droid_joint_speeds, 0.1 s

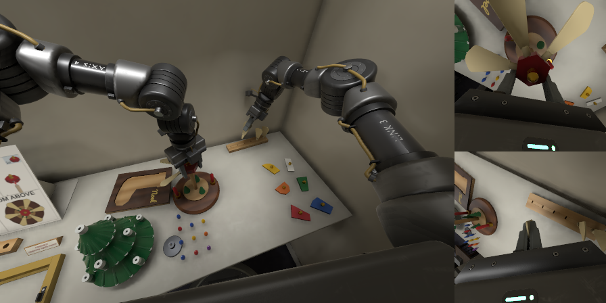R joints 99 17 -118 48 -60 46 86, 680 -189 149, -5 45 -89, 71 -62 -35, 2. L joints 113 9 -108 111 -69 17 47, 450 60 184, 0 0 -100, 58 -82 0, 51. Torso joints 732. Base. Camera 129 -12 607, 67 -10 -74, -15 -99 0

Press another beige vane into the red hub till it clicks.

[-0.15, 0.19, 0.38, 0.17, 0.03, 0.32, 0.02, 1.00, 0.00, 0.00, 0.00, 0.00, 0.00, 0.00, 0.00, 0.62, 0.000, 0.000, 0.000, 0.00]
